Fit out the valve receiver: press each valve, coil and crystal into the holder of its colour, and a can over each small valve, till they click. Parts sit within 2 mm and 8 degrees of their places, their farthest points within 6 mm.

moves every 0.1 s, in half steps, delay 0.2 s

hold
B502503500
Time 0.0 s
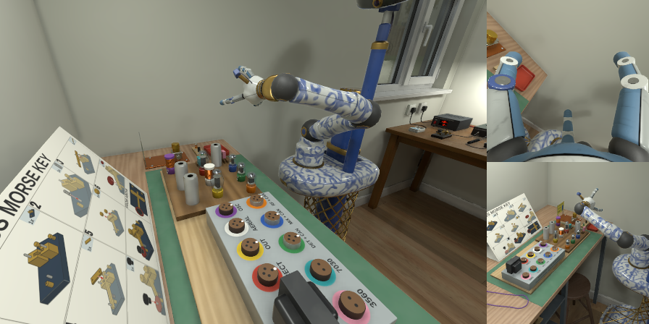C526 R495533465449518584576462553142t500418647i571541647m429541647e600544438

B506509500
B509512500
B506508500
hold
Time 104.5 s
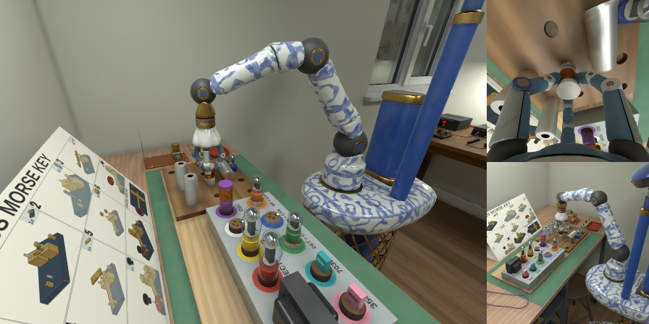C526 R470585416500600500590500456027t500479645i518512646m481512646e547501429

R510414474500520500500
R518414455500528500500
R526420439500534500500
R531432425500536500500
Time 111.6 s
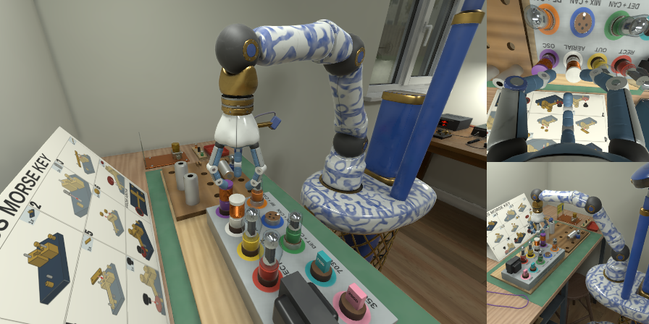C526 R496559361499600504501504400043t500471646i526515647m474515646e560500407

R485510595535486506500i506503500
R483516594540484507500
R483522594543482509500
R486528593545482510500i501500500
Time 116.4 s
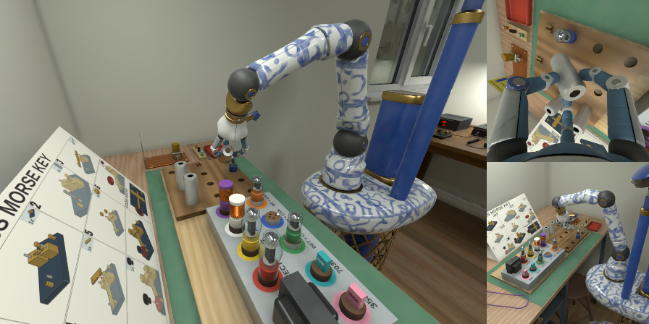C526 R487568416481591538516541410038t500477644i526513646m474514645e571490424

R519462474454514497500
R522466473455514498500i475493489m524494490
R525468473455512498500t500507498
R526472471456512496500i475494490
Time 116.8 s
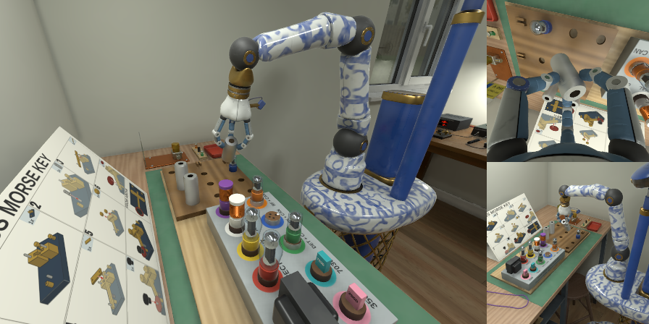C526 R491559410485599507507508401038t500477644i526513646m474514645e577487431

R527474469455514495500t500506498i476494490
R529478466455514495500m524494490
R532480460454514497500i475494489
R535486455455512498500
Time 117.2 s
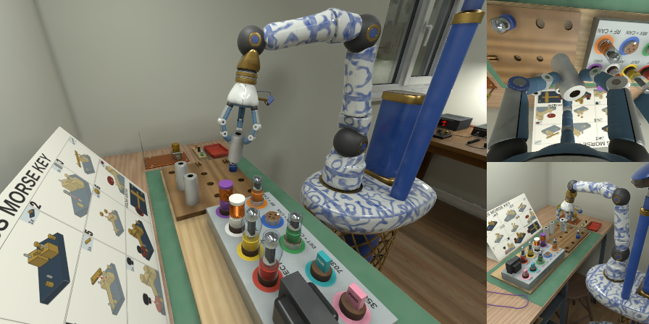C526 R497553402486596476497475403038t500477644i525514646m474514645e584486437

R538490450455512498500m524495490
R539498444458512497500t500505498
R538506441464510495500
R531512449477506496500i475495489
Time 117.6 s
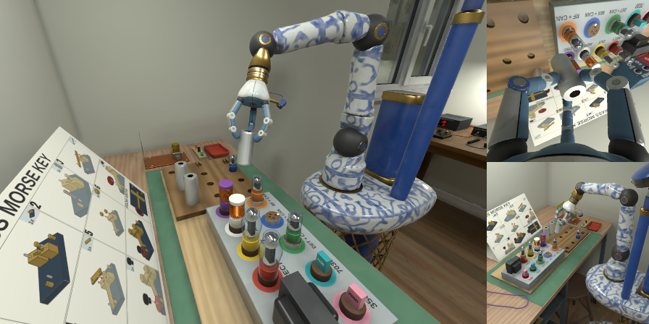C526 R504549391484583447487445417038t500477644i525514646m474514645e593485442

R521514463
R510508483
Rt500504498
Rm525495490
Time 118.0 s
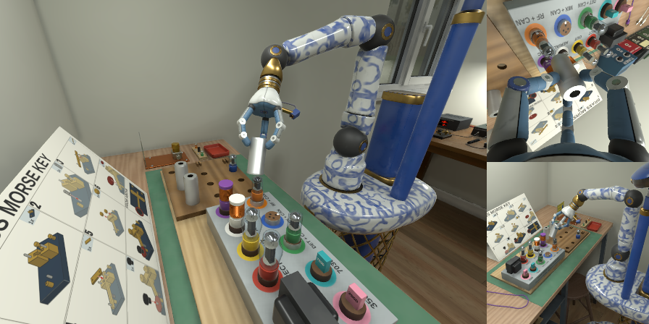C526 R510551381483576437483435426038t500477644i525514646m474514645e595485443

Rt500504499
hold
Ri475495489
R500500500
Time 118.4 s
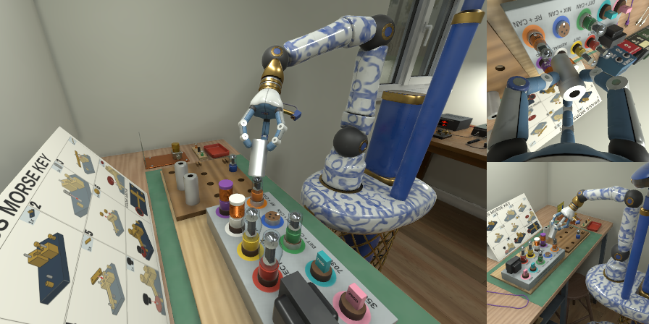C526 R510551381483576437483435426038t500476645i525514646m474515645e595485443

hold
Ri475495489
Rt500504498m525496489
hold
R500500500502500501500t500507497i468490483m532491484
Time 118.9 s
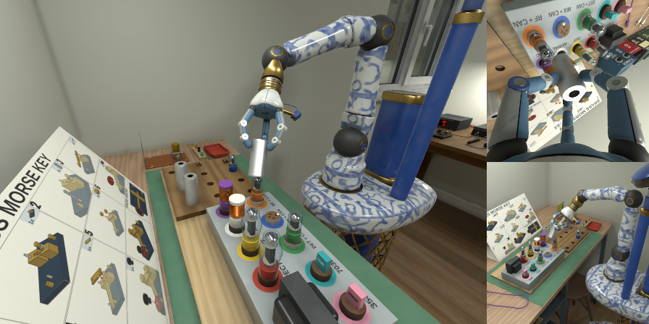C526 R510551381483576437483435426039t500476645i525514646m474515645e595485443

R501500498513500498500t500518492i458484472m541484473
R500498496525500493500t500520490i457483469m543483470
R498498496533500491500i457483469
R498500499535500490500i457483470
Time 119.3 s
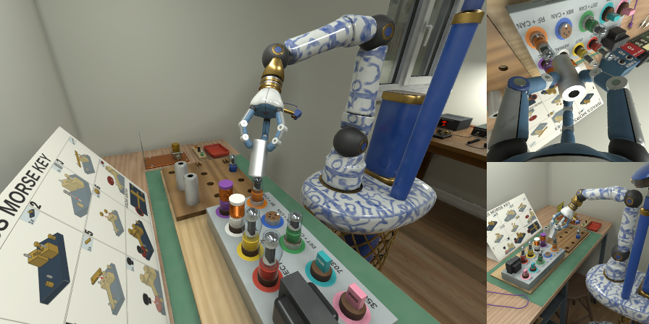C526 R510552381485582444482442420037t500477644i524514645m475515645e594485442

R499500497532500493500t500518491i458484472m542484472
R499500497526502494500
R500500500516502495500i458484471
hold
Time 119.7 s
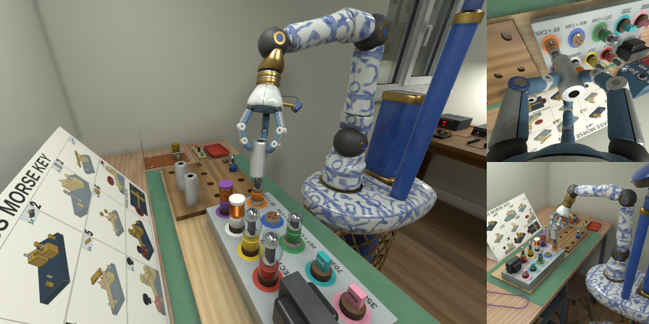C526 R510552381491593465479464409037t500478644i524514645m475515645e588485437

R500500500
hold
hold
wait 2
Rt500517492i457485471m543484471
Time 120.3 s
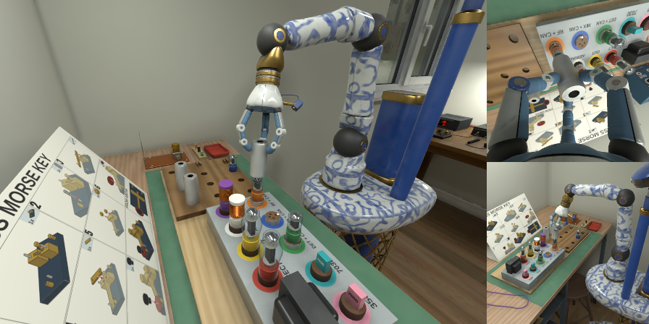C526 R510552381491594467478466408037t500478644i524514645m475515645e587486437

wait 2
R499506497504500498500m542484472
R498514496506500497500
R498528496
R501542498
R502552501
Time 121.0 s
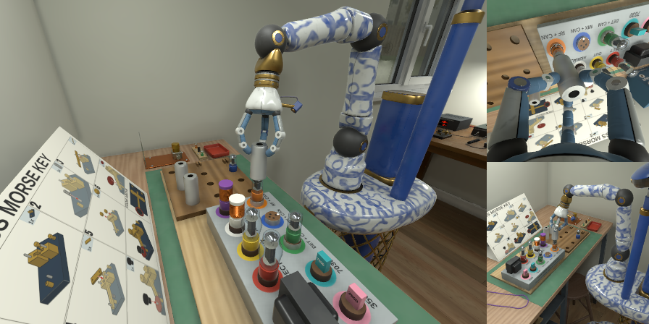C526 R510556380493595470478469407037t500478644i524514645m475515645e585486435

R500558500500498500500t500516493
R500552500
R500542500500500500500
R502532501i457485470m543485471
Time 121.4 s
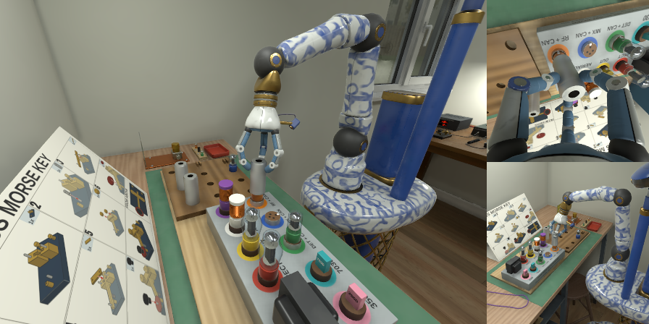C526 R510568380493595470478469407037t500477644i524514645m475515645e583486434

R500524500
R500512500t500515493i457486471m543485472
R500502500
hold
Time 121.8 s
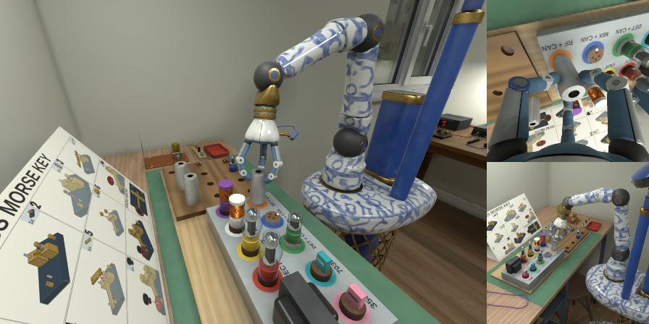C526 R510573380493595470478469407037t500477644i524514645m475515645e582486433

hold
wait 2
R500510500t500519490i452481460m548481461
R500522500t500520490i451480459m549480460
R500524500
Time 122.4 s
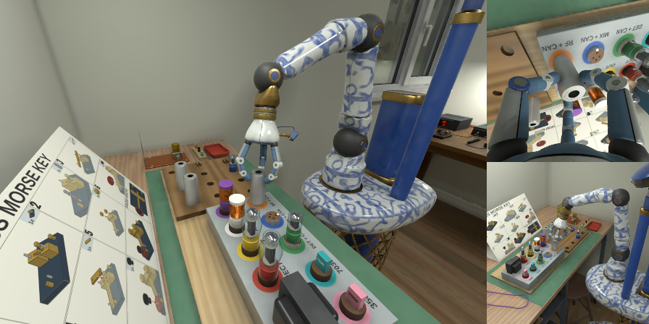C526 R510574380493595470478469407037t500478644i524514645m475515645e582486433

R500526500i454483465m546482466
R500528500
R499526497t500528482i460473467m540473468
Rm540472468
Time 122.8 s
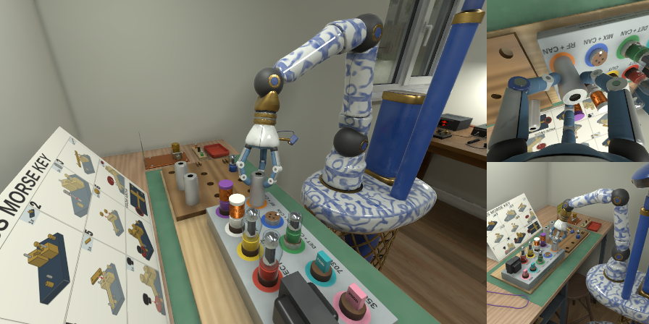C526 R510577380493595470478469407037t500479643i522518645m476518645e581487432

hold
hold
Rt500525486i458475466m542475467
R499512497
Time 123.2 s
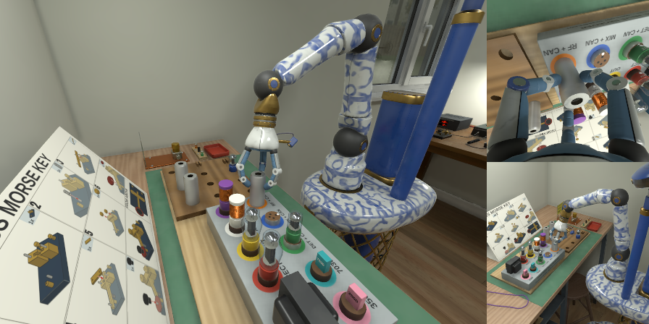C526 R510578380493595470478469407035t500481641i524515645m475516645e581487432

R499506497
R499500497
R499498497i457476466m543476467
R499494497
hold
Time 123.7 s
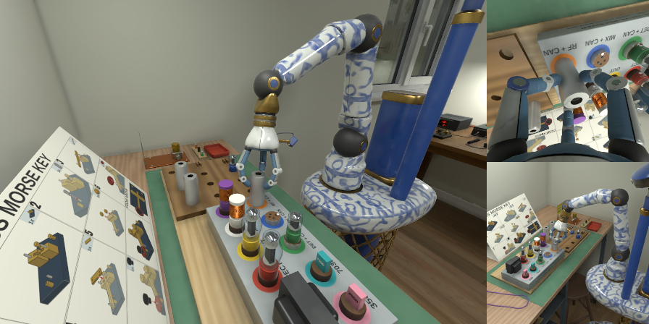C526 R510577380493595471478470407036t500480642i524514645m475515645e581487432

hold
Ri457478466m543477467
hold
hold
R499498497
R499496497
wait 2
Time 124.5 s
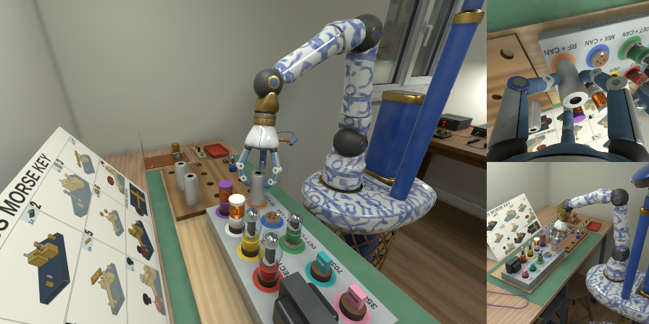C526 R510577380493595471478470407036t500479642i524514645m475515645e581487432

hold
Rt500514494i474488487m526487487
R499500497t500499500i499500500m501500500
Ri501500500m499500500
Rt500499500i501500500m499500500
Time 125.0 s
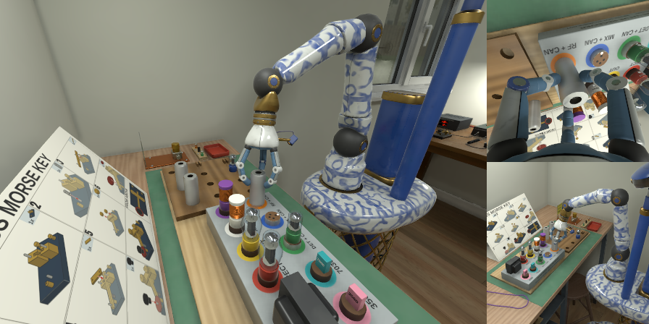C526 R510577380493595471478470407038t500478643i525515646m474515646e581487432

Rt500499500i501500499m499500499
Rt500498500i501501499m499501499
R500500500t500497500i502502499m498502499
hold
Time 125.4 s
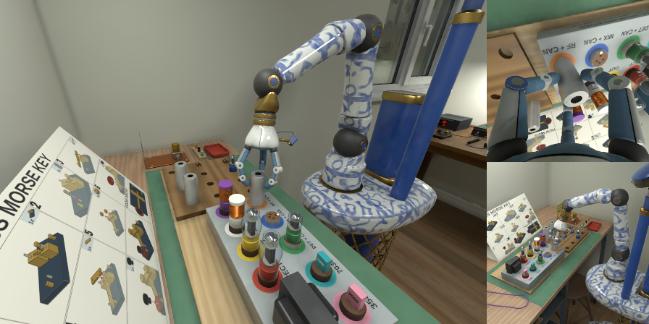C526 R510577380493595470478469407043t500476643i527516645m472516645e581487432

Rt500497501i502501501m499501501
R500498500t500494502
R500488500501500498500t500493503i502500501m499500501
R500474500503500499500t500493503
R498464499510500499500
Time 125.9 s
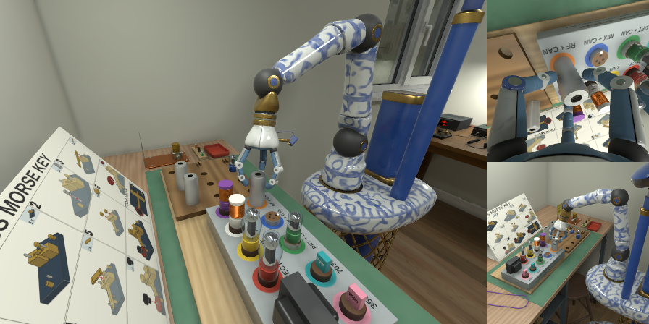C526 R510576380493595470478469407050t500470644i530518646m470518646e581487432

R499460497515500497500t500500501i499499501m501499501
R497464494518500496500t500505500i496498500m503498500
R497470494521500496500i496498500m504498500
R498480492524500495500t500505500i495498500m504497500
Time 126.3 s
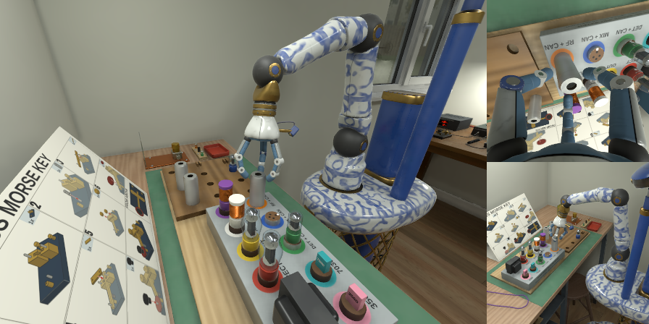C526 R510568380495597478478477405053t500466647i530517647m470518647e581487431

R498490492524500495500t500505500i496498500m504498500
R498496495519500495500t500505500i496498500m504498500
R499500497514500496500t500505500i496497500m504498500
R499500497508500498500t500505500i496497500m504498500
